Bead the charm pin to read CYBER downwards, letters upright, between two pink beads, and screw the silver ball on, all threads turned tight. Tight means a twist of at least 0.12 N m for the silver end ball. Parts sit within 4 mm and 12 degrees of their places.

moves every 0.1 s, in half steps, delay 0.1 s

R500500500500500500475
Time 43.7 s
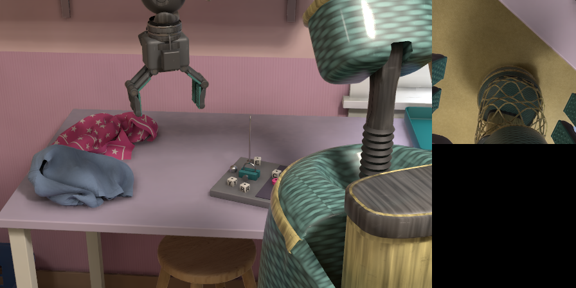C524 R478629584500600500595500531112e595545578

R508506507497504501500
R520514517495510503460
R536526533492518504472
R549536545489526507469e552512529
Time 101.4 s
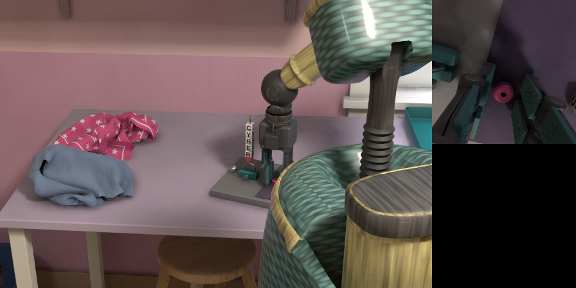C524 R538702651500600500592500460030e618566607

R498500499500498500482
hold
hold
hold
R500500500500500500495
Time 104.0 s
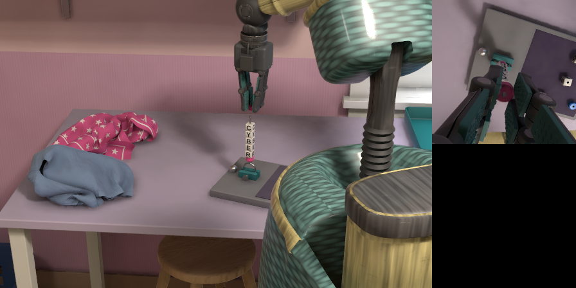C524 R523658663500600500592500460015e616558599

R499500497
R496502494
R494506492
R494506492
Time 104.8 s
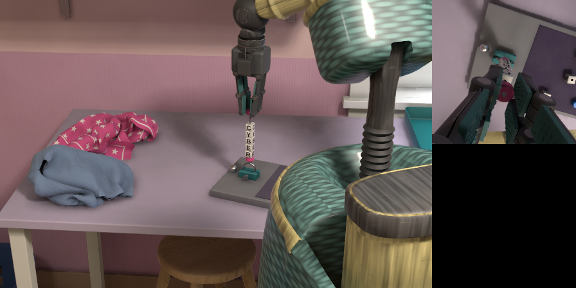C524 R521660661500600500592500460015e614558598

R500512500
R500510500
R500510500e502508507
R500512500
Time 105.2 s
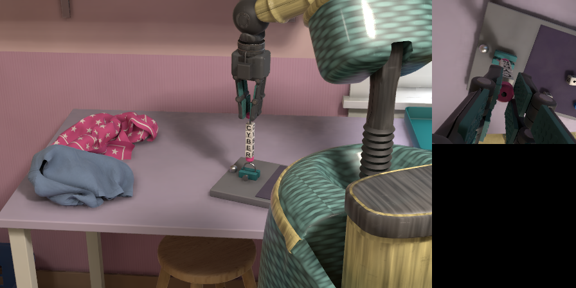C524 R521662661500600500592500460015e614558599

R500512500
R498510499
R499510497
R500508500
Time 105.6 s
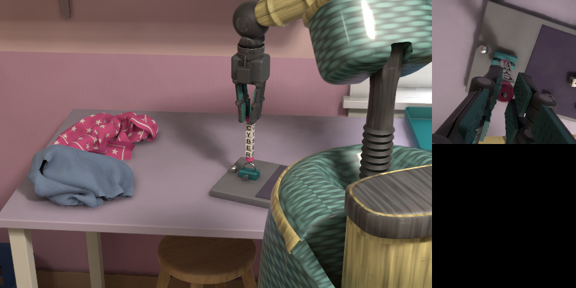C524 R521665661500600500592500460015e614560600

hold
hold
R501500498500500500515
hold
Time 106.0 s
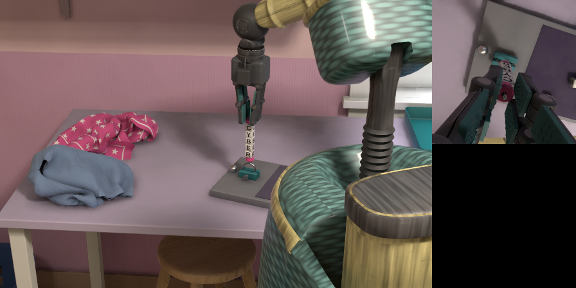C524 R521666661500600500592500460015e614560600

hold
hold
hold
hold
R498480499
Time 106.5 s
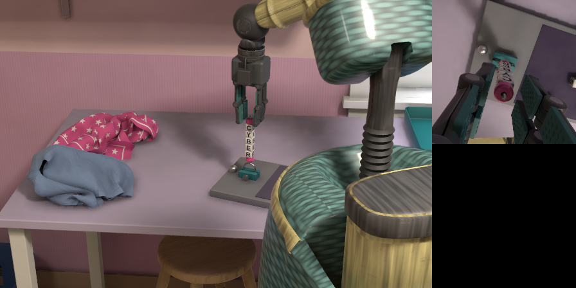C524 R522666661500600500592500460030e614560600

R496462501500496500500
R488456505500484500500
R482460509500470500500e504510514
R477470514500464500500e501518521
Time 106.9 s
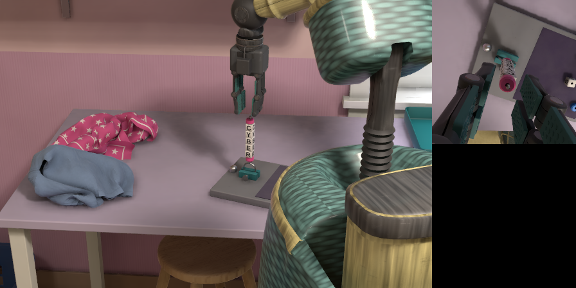C524 R520658662500600500595500468030e614559599

R472478514500464500500e493520523
R468488515500464500500e484522524
R468498515500462500500e481524525
R472512514500464500500e485526527
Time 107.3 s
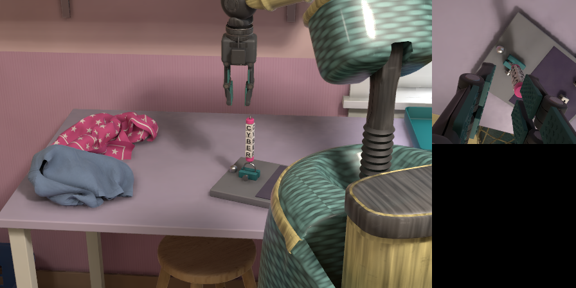C524 R513654665500600500600500499030e612564605

R477520512500464500500e489528528
R480524508500464500500e493526527
R486530506500464500500e496526524
R490530505502464501500e501526523
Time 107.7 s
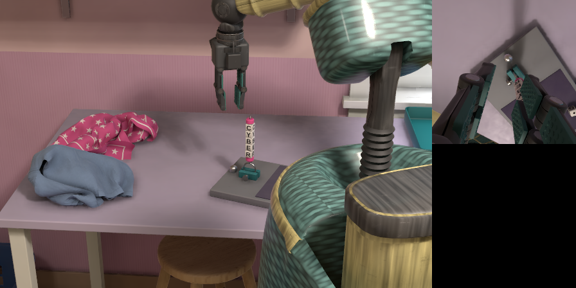C524 R509659667500600499597500523030e610569610

R493532502502464501500
R495532503500464500500
R496532501500462500500
R497532501500462500500
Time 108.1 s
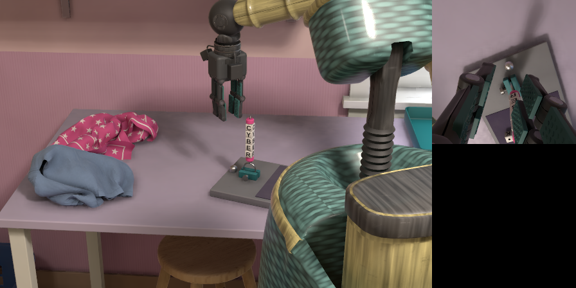C524 R507667668500600500585500552030e610576616

R500532500500464500500
R500532500500464500500e510530522
R498532499500464500500
R500534500500464500500
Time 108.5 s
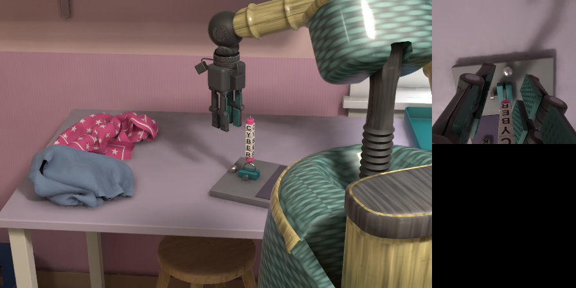C524 R507673668500600500570500572030e611580619

R498534499500464500500
R499536497500464500500
R500536500500464500500e510530520
R501538498500464500500
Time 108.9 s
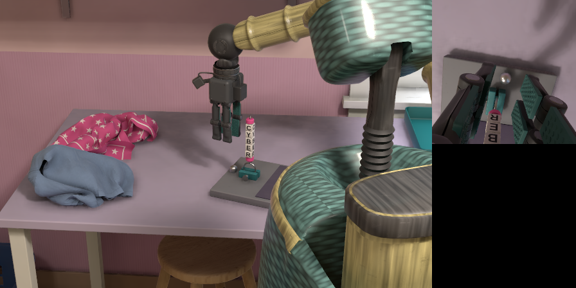C524 R507681668501600500548500588030e612585623

R502538501500464500500
R500538500500466500500
R498536499500470500500
R499532497500478500500
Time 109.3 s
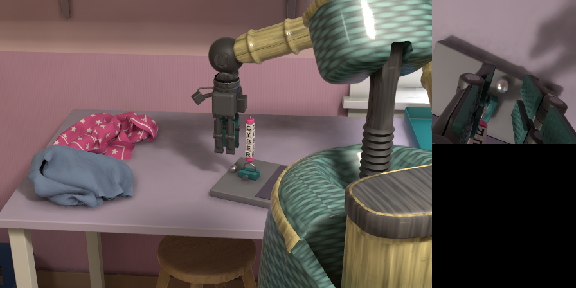C524 R508689668501600500523500597030e613592627

R500526500500488500500e505520512
R500514500
R500506500499498502500
hold
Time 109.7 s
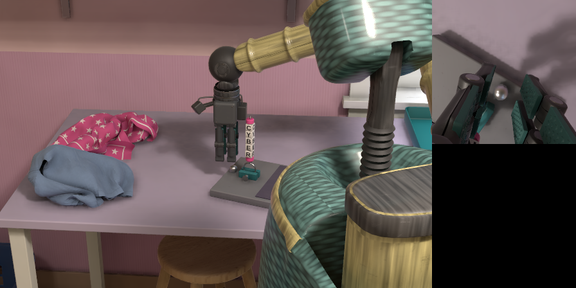C524 R507694668500600500515500599030e613596629

hold
R500510500
R502522501
R502532501
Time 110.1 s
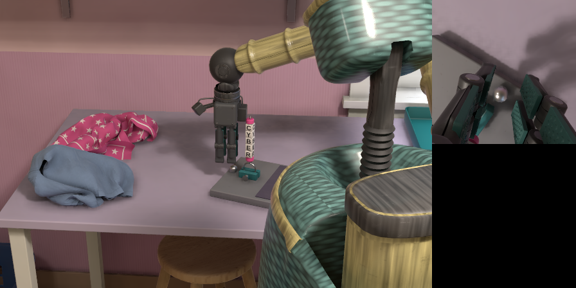C524 R507695668500600500514500599030e614596630

R500532500
R498526499
R498518499
R501510498
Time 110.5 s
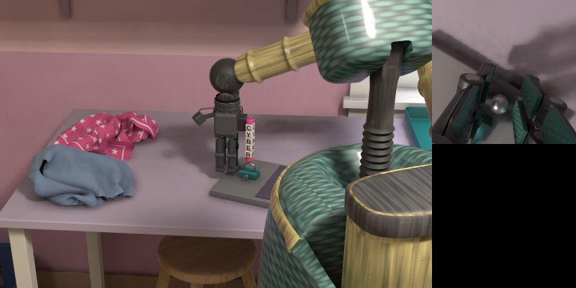C524 R508702669500600500514500599030e612598631

hold
hold
R500500500500500500484
hold
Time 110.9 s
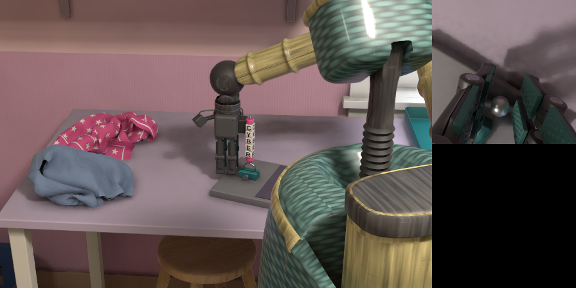C524 R508702668500600500514500599030e612599631

hold
hold
hold
R498498499501500498494
hold
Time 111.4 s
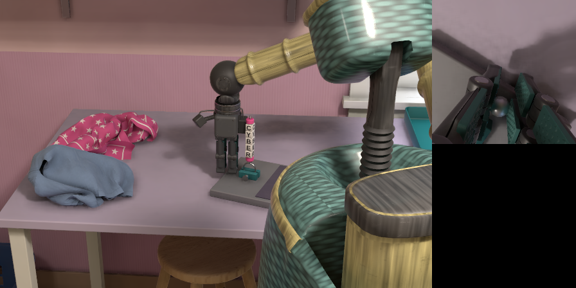C524 R508703668500600500514500599018e612599631

hold
hold
R502480501e509496497
R500456500500496500500e514490494
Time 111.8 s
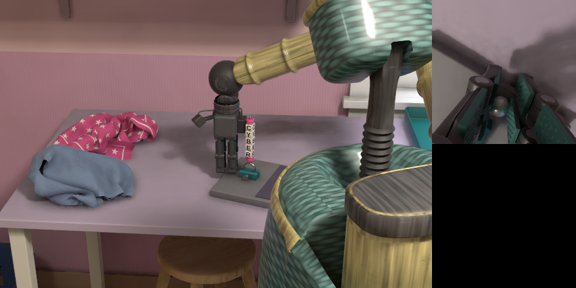C524 R508702668501600500514500599018e612599631

R500438500500482500500
R498430499500468500500
R500432500500464500500
R501434498500462500500e515490492
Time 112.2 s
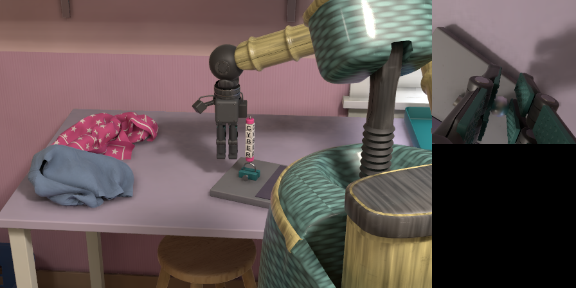C524 R508689668500600500498500600018e615594629

R501438498500462500500e514494496
R501440498500462500500e512492495
R501442498500462500500e510492495
R502444494501462498500e510492495
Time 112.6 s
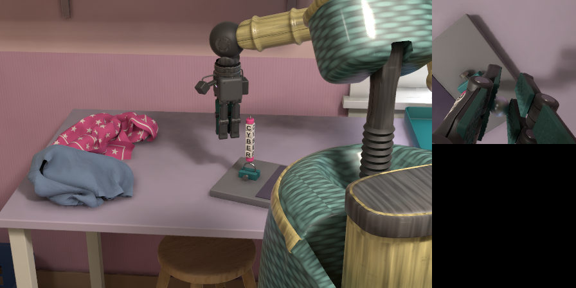C524 R508675668500600500470500595018e619593627

R504442493501462498500
R507444490500462500500
R512446481500462500500
R519450475500462500500
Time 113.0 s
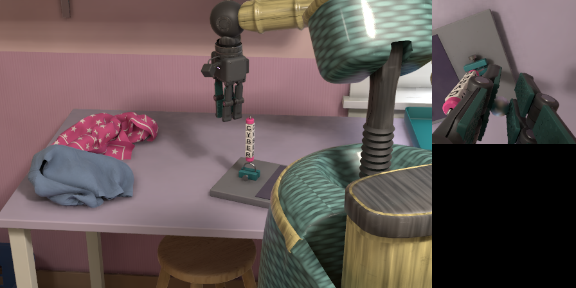C524 R509663666500600500443500582018e622590625

R524462464500464500500e536496493
R531482457501468498500e542502495
R529502463499478497500
R519510473498488499500
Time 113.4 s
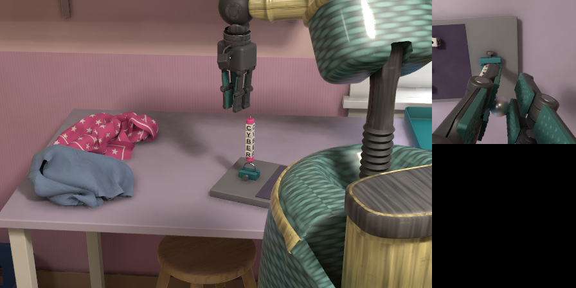C524 R515656658500600501424499565018e630589624

R507508483498494499500
hold
R500500500
hold
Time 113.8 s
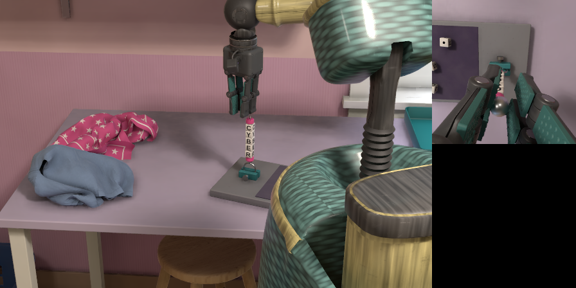C524 R517658656501600500422500562018e632589624

hold
hold
R502500501
R505502504
R506504506
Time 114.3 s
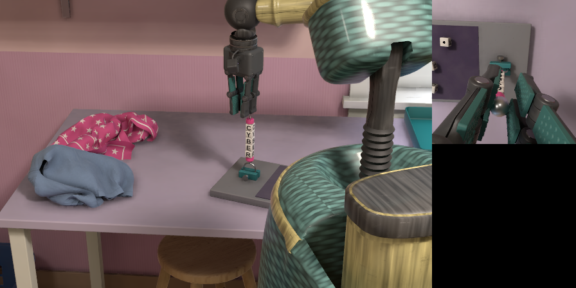C524 R517658656501600500422500562018e632589624

R506504508
R506504508
R506506506
R503508503
